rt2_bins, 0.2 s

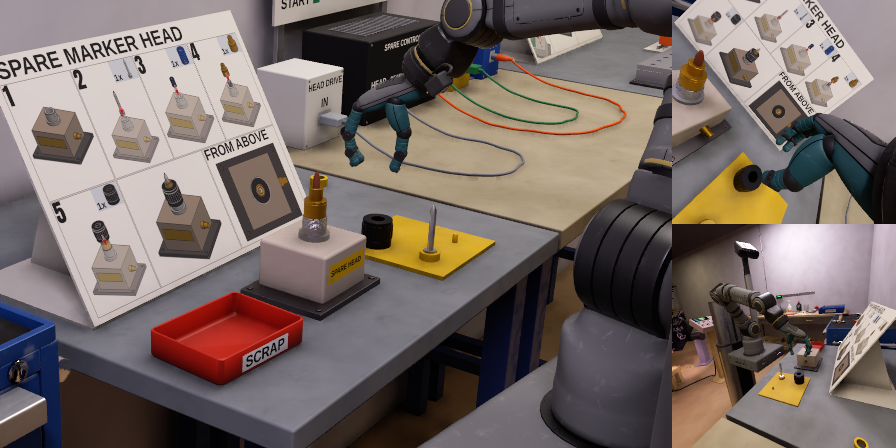R 483 -152 123, 1 0 -100, 97 24 1, 38, tips 13 14 104, 21 64 106, 6 64 105. Base. Camera -309 904 536, 59 -73 -36, -77 -64 5

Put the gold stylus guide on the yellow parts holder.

0 124 151 155 128 128 125 136 128 128 128 127 128 128 128 128 128 128 128 128
